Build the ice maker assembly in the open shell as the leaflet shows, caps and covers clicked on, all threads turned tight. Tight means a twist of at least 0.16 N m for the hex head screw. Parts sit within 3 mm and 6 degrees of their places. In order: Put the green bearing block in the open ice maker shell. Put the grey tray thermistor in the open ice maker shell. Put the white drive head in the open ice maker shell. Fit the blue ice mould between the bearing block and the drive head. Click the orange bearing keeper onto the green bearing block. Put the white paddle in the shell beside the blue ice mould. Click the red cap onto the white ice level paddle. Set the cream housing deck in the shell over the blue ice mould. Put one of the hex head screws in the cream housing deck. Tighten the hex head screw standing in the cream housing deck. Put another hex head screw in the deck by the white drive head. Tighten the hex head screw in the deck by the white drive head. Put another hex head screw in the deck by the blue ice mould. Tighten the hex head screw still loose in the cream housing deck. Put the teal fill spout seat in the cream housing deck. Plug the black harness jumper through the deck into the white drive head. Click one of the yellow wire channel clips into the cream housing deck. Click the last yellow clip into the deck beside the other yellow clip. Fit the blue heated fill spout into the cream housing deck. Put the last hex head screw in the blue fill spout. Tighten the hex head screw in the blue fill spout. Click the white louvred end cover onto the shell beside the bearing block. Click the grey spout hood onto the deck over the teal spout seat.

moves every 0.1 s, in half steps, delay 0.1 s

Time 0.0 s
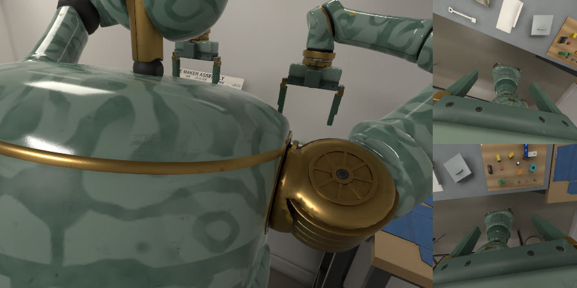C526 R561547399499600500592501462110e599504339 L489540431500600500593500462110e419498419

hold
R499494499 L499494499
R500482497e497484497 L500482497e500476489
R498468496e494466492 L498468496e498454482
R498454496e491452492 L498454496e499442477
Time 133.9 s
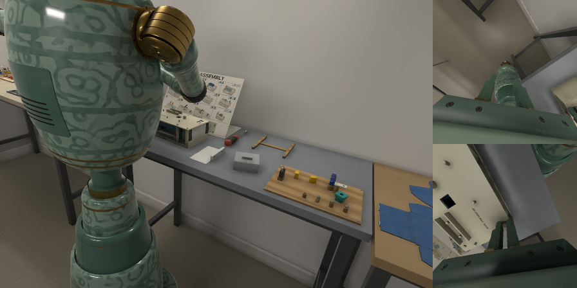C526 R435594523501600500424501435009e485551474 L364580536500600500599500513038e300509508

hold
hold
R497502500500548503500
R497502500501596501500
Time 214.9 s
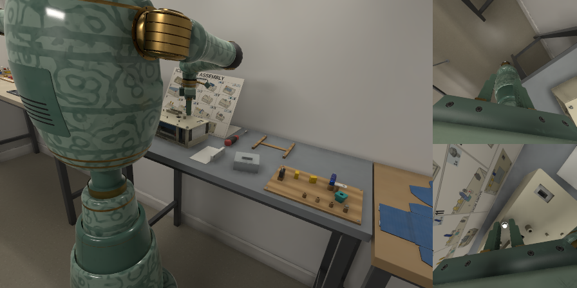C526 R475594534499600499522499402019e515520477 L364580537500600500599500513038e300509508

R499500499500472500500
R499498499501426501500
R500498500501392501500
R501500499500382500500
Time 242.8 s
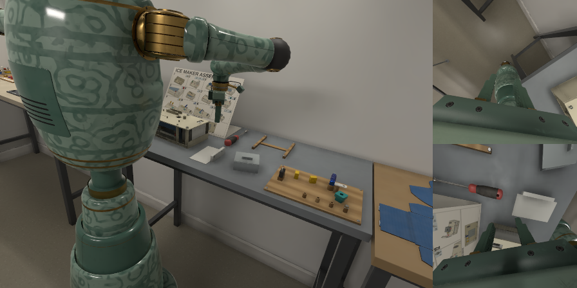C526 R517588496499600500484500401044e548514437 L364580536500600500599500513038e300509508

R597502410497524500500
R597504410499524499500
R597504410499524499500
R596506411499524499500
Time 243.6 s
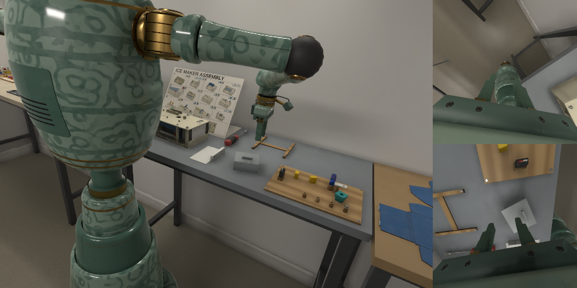C526 R557590459500600500451500413044e550511394 L364580536500600500599500513038e300509508

R594510413499524499500
R594512413500524500500
R594514413500524500500
R596516414499524499500
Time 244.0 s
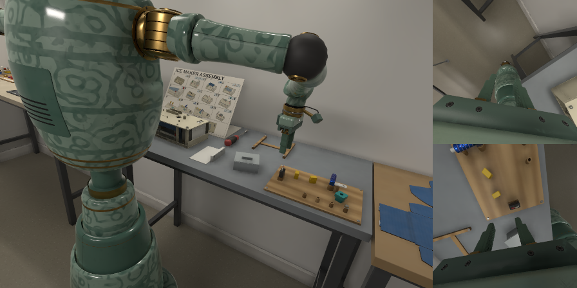C526 R575593443499600500438500421044e547510383 L364580536500600500599500513038e300509508

R593516414499524499500
R590518417500524497500
R585520423500522497500
R574522432499518499500
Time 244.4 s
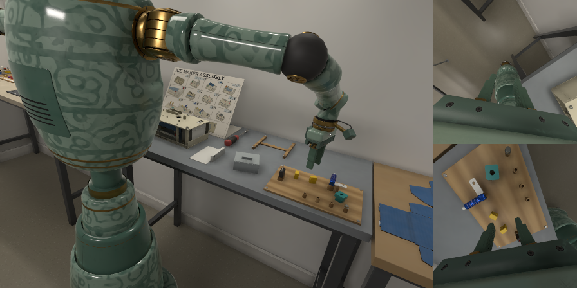C526 R594596426500600500426500433044e546510381 L364580536500600500599500513038e300509508

R564522442500516500500
R557524450501514499500
R548528457500512497500e511516532
R537530466499508499500e510518536
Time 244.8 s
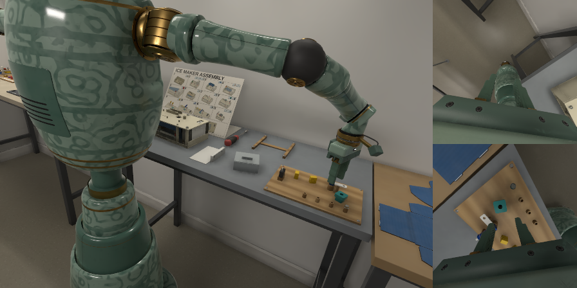C526 R606602414500600500419500441044e548513387 L364580536500600500599500513038e300509508

R523526481499506499500e507516531
R512522490e504512523
hold
R501504499
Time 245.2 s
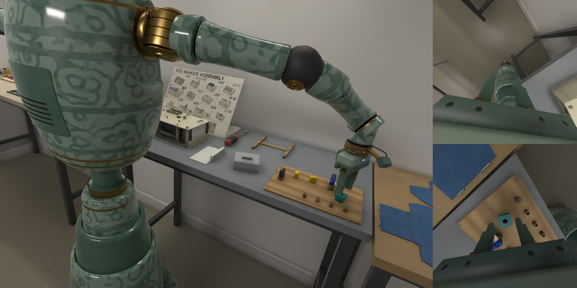C526 R609606412500600500418500443044e549516392 L364580536500600500599500513038e300509508

hold
hold
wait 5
R497510500503500500500
R496520499
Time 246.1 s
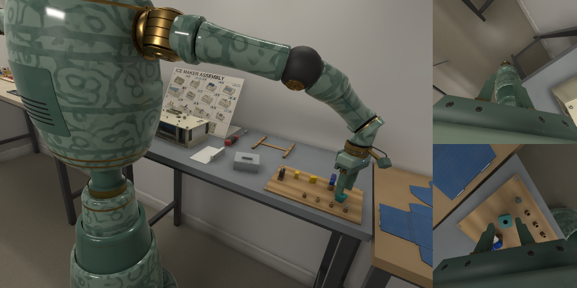C526 R609606412500600500418500443044e549516392 L364580536500600500599500513038e300509508

R497524500
R499520501
R499512501
hold
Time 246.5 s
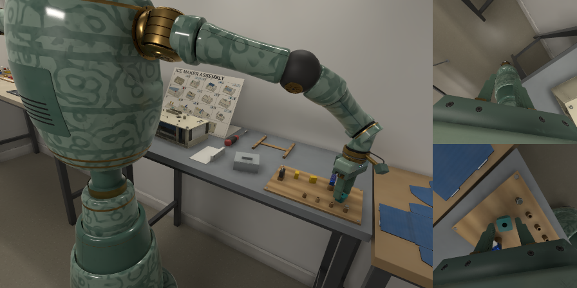C526 R609611412500600501418501443044e549519394 L364580536500600500599500513038e300509508

hold
R500500500500500500460
R500500500500500500460
R500500500500500500470
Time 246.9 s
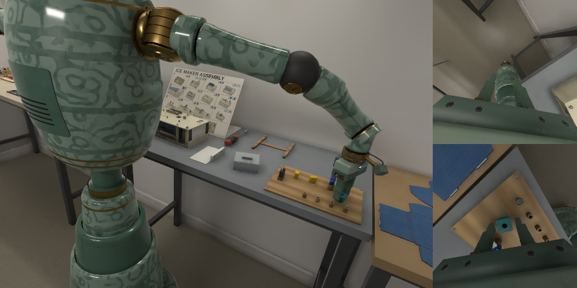C526 R609611412500600501418501443029e549519394 L364580536500600500599500513038e300509508

hold
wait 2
R497486500
R493470505500496500500
R475456518501484499500
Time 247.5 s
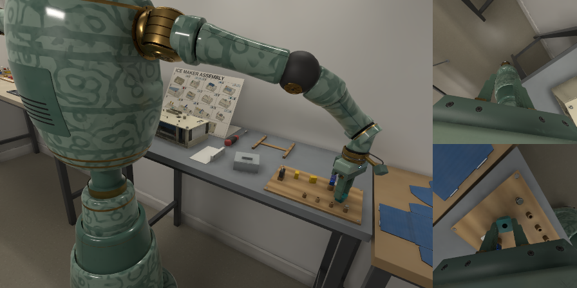C526 R608610412500600501418501443029e549517392 L364580537500600500599500513038e300509508

R455448534500468500500
R431446554500452500500
R415450568500440503500
R404456577500434503500
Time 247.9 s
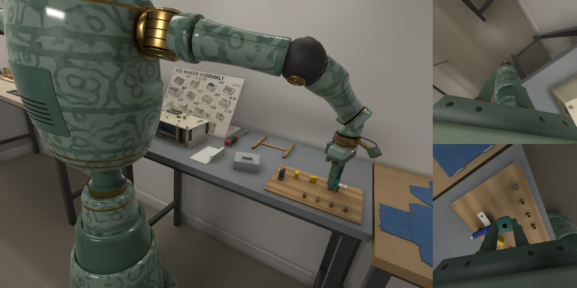C526 R598599420502600501435502424029e546510380 L364580536500600500599500513038e300509508

R398462580499430501500
R397468582500428500500
R396472583500426503500
R394474582500426503500
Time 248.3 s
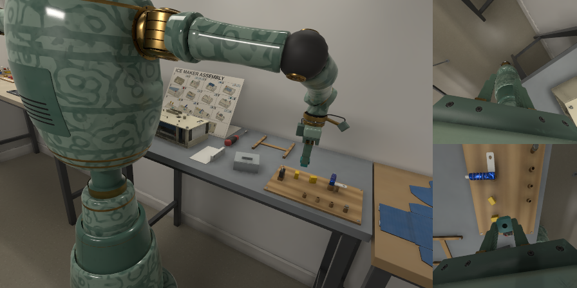C526 R577592437502600501480502402029e545508378 L364580536500600500599500513038e300509508

R393476583499426501500
R394480585499426501500
R394482585499426501500
R396484583499428501500e523506573
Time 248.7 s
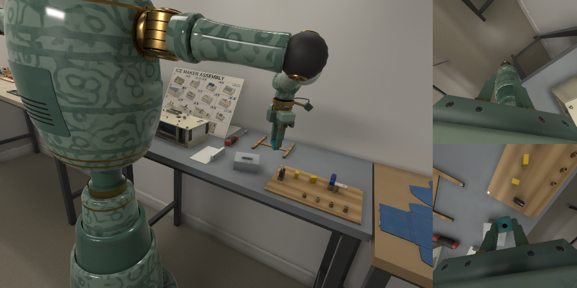C526 R553586456501600501539500408029e548510387 L364580536500600500599500513038e300509508

R394484582500428500500e522500583
R396484583501426501500
R394486582499426501500
R396488583499428501500
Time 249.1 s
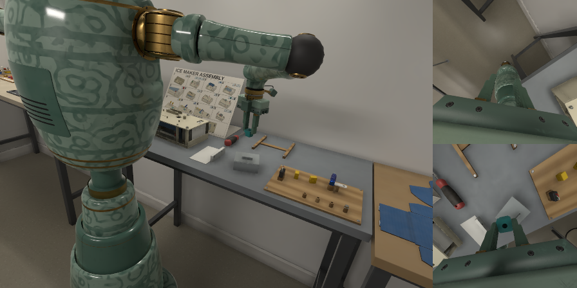C526 R531583474501600501580500440029e552511407 L364580536500600500599500513038e300509508

R396488583500428500500
R394490582501426501500
R394492582501426501500
R394494582500428500500
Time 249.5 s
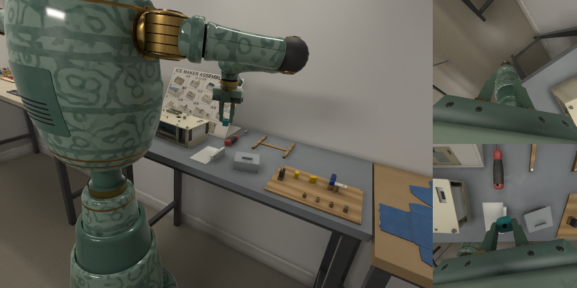C526 R512582489500600501599500483029e549513433 L364580537500600500599500513038e300509508

R396496583500428500500
R397498582500428500500
R398502580501430501500
R407506574501434501500
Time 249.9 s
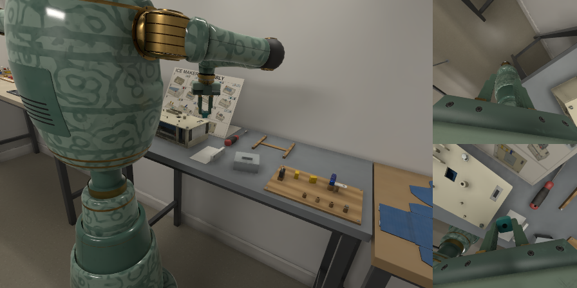C526 R490581506501600500594500535029e537516457 L364580537500600500599500513038e300509508

R415508566501440501500
R426510559501448501500
R436514552500456500500
R448518542501464499500
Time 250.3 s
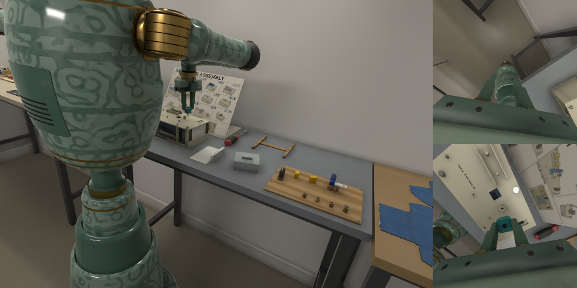C526 R471584521500600499569500573029e523520471 L364580537500600500599500513038e300509508

R460522534503470500500
R475522521501480501500
R488520510501490501500
R496512504
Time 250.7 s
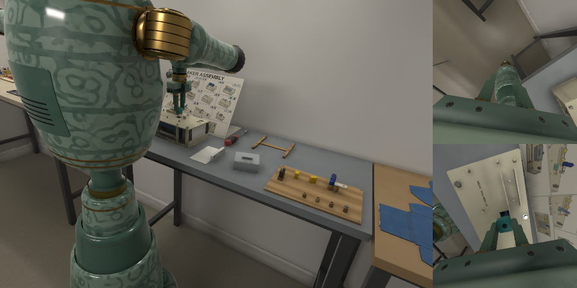C526 R465587526500600500557500582029e516524475 L364580537500600500599500513038e300509508

hold
hold
hold
hold
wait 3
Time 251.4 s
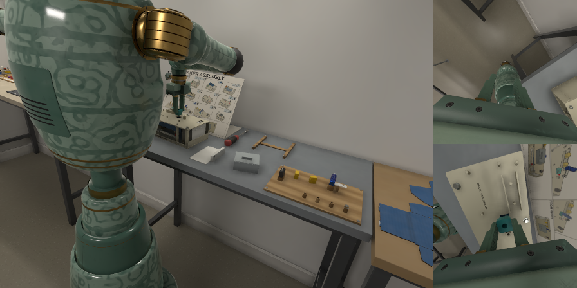C526 R465588526500600501556500583029e516524475 L364580537500600500599500513038e300509508

hold
R501504499497500506500
R501508499496500513500
R500510500496500516500
R500508500498500514500
R500508500499500510500
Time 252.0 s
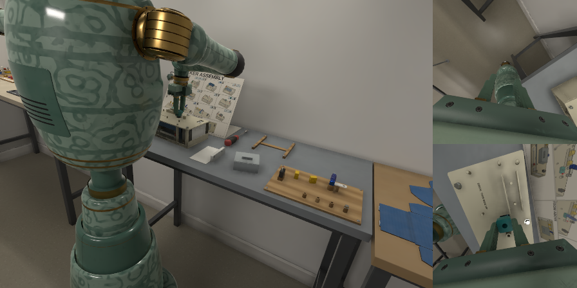C526 R465590526491600498556506583029e517528473 L364580537500600500599500513038e300509508

R499510499
R500506500
R503504500
R506504500
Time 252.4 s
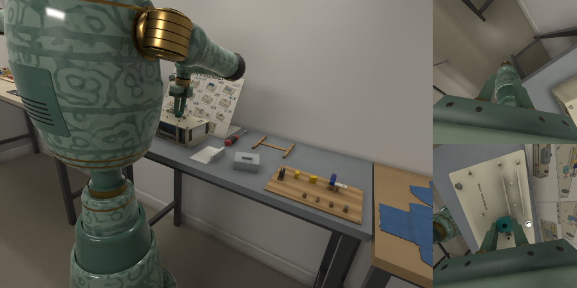C526 R465591526488599498556508583029e518529473 L364580536500600500599500513038e300509508

R510504501
R513504501
R511504502
R510502501500500494500
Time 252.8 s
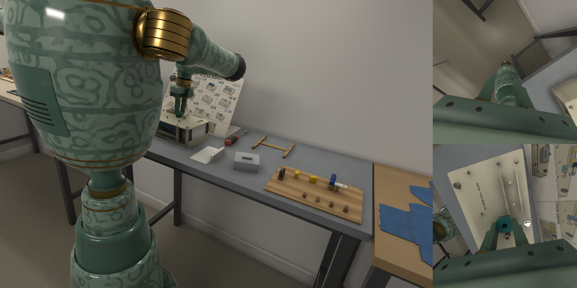C526 R466592526487599498556509583029e518529472 L364580536500600500599500513038e300509508

R510504501501500490500
R506506500502500489500
R501506499504500487500
R499506499502500486500
